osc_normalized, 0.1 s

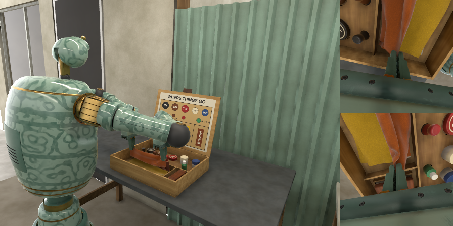R 426 -266 103, 6 0 -100, 99 9 6, 3. L 403 -44 101, 6 1 -100, -99 -9 -6, 3. Base. Camera -371 -969 599, 74 63 -23, 65 -76 4

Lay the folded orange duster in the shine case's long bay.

[-0.039, -0.003, -0.034, 0.000, -0.013, 0.000, 1.00, -0.040, -0.004, -0.031, 0.003, -0.020, 0.000, 1.00, 0.000, 0.000, 0.000]
